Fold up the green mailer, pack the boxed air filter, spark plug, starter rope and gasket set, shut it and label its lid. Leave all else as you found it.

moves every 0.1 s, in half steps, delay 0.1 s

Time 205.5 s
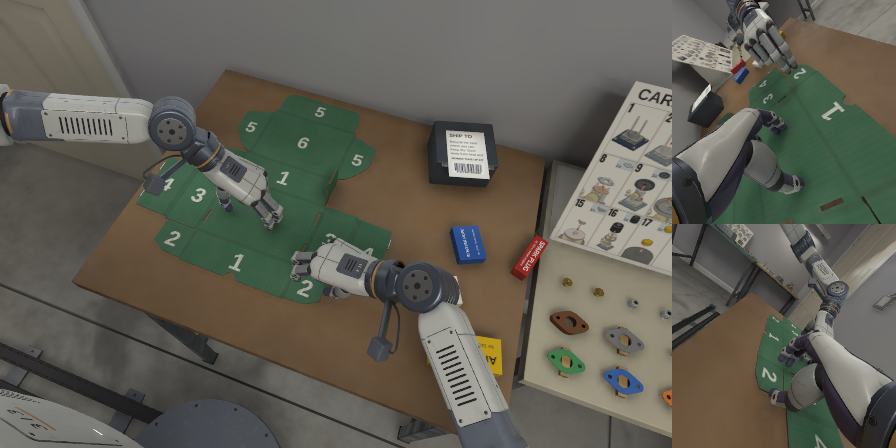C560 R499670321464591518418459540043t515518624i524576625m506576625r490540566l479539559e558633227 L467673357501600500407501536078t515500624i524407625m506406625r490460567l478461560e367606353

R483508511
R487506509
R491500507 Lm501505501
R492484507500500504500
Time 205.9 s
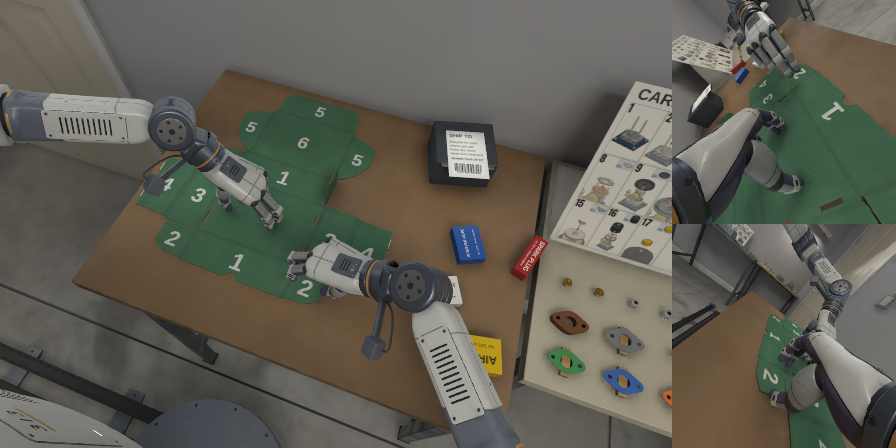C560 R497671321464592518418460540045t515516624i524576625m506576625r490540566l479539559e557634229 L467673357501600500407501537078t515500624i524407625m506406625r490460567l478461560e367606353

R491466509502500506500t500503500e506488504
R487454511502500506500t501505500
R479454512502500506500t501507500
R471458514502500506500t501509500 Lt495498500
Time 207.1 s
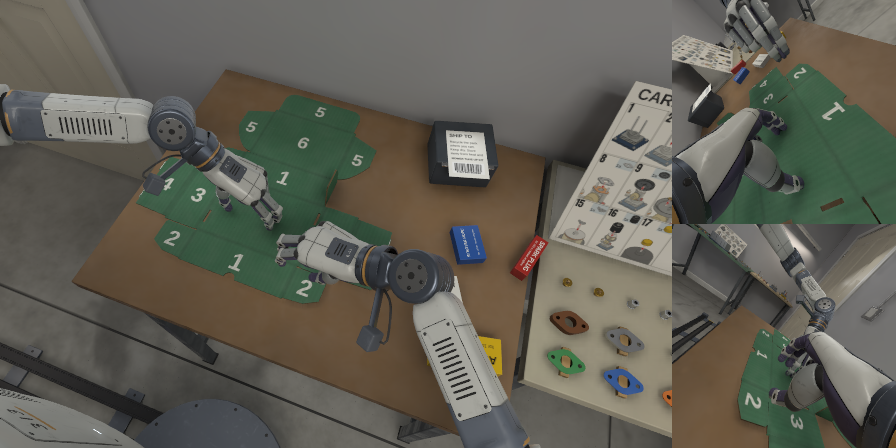C560 R496659321458589521421454539043t515518624i524576625m506576625r490540566l479539559e559631227 L466673357502600500407501536078t515500624i524407625m506407625r490460567l478461560e367606353

R522556496
R504556504
R485540511
R467518517e493514519
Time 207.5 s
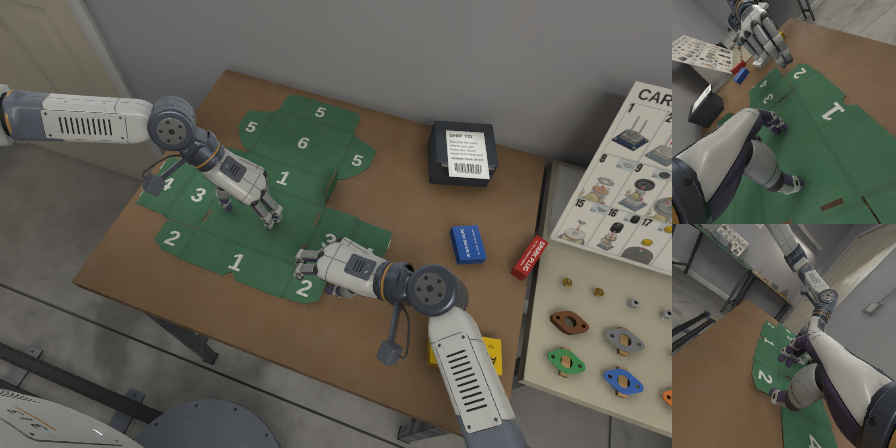C560 R500667320458589521421453539043t515518624i524576625m506576625r490540566l479539559e558633225 L466673357502600500407502537078t515500624i524407625m506406625r490460567l478461560e367606353

R460494521e498508524
R461476519e500502524
R461466519e500502524 Lt497496501
R459462519t500511499e500500526 Lt499494501
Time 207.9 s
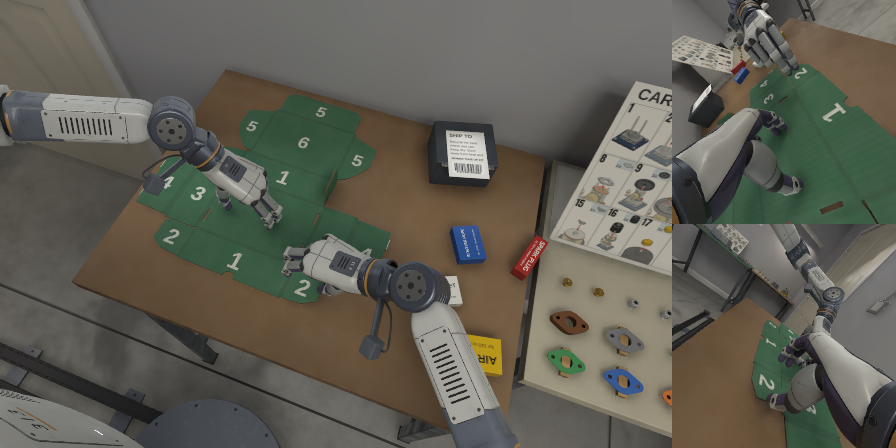C560 R494668322459589520420454539052t515509625i524576625m506576625r490540566l479539559e557635229 L466673357502600500407502537079t513502624i524407625m506409625r490460567l478461560e367606353

R456468522502500504500t500515499e496506528 Lt501492501m500500501
R454476522502500506500t500511499 Lt504490502m500498502
R454488522503500508500t500501500 Lt505489502m500497502
R454500522t500497500 Lt506489502m500497502
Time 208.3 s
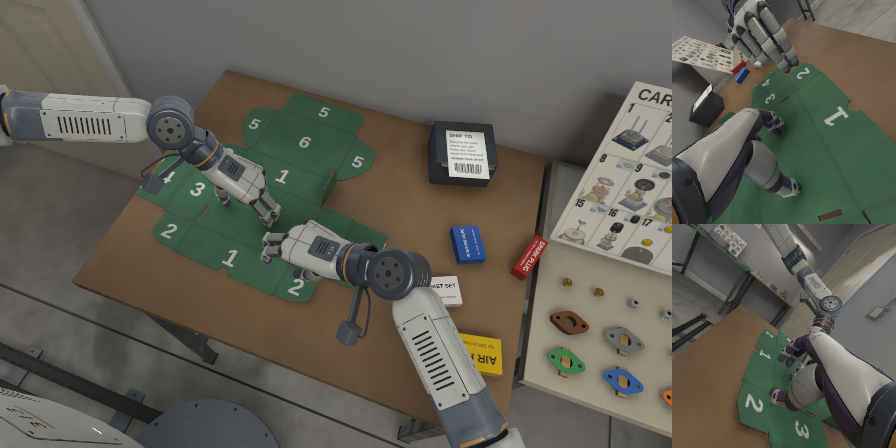C560 R486661326458588521421453539040t515521624i524576625m506576625r490540566l479539559e556636234 L466673358502600500407502537080t510504623i524407625m506411625r490460567l478461560e367606353

R454512522 Lt506488502m500496502
R457522519500500502500 Lt507487502m500495502
R461534517 Lt508487502m500494502
R469544514 Lt509486501m499494501
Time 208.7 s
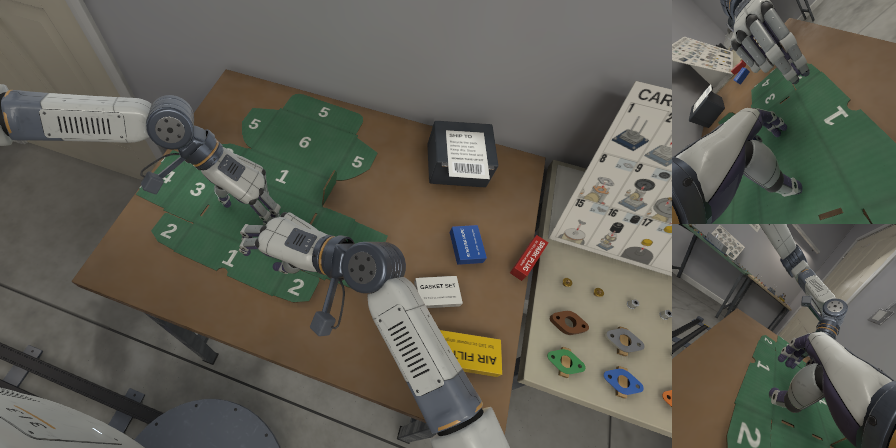C560 R476662329456587521422451538043t515518624i524576625m506576625r490540566l479539559e553640240 L466673358502600501407502537079t511503624i524407625m507411625r490460567l478461560e367606353

R479540512 Lt509487501m499493501
R491526507 Lt509487501m499492501
Lm499492501
Lt508490501m499491501
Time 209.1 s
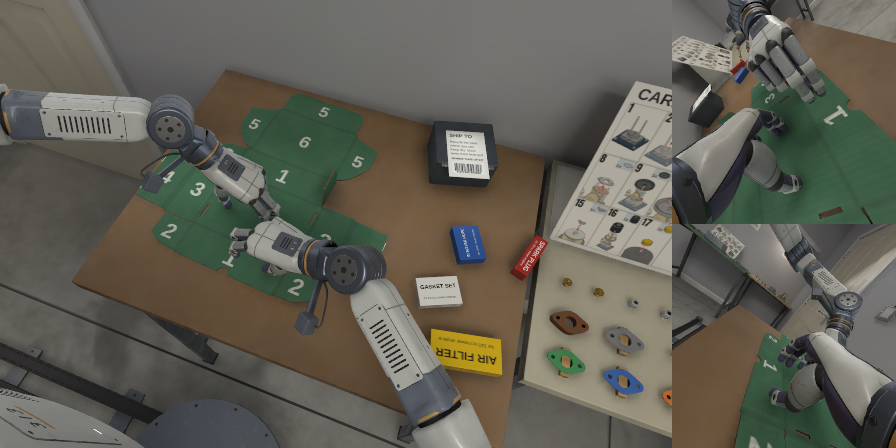C560 R471669331455587522422450538043t515518624i524576625m506576625r490540566l479539559e550645242 L466673358501600501407501537075t514498624i524407625m506410625r490460567l478461560e367606353

Lm499490501
Lt507492501
R502502504 Lt506494501m500490501
Lt505495501
